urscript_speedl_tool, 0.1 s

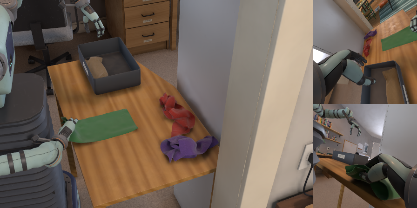R -344 1043 1160, -10 56 82, 65 -59 48, 0, tips 14 37 102, 17 49 105, 4 47 104. L -267 813 1488, 0 100 0, -83 0 55, 50, tips 12 -8 105, 18 -71 105, 3 -71 105. Base. Camera 1877, 0 63 78, 100 0 0

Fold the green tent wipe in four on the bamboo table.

speedl(in_tool([0.017, 0.072, -0.030, 0.01, 0.02, 0.03]), a=5) # right
rq_move(255) # right
set_thumb([0.000, 0.000, 0.000]) # right
set_index([0.000, 0.000, 0.000]) # right
set_middle([0.000, 0.000, 0.000]) # right
speedl(in_tool([0.000, 0.000, 0.000, 0.00, 0.00, 0.00]), a=5) # left
rq_move(97) # left
set_thumb([0.000, 0.000, 0.000]) # left
set_index([0.000, 0.000, 0.000]) # left
set_middle([0.000, 0.000, 0.000]) # left
set_base([0.000, 0.000, 0.00])
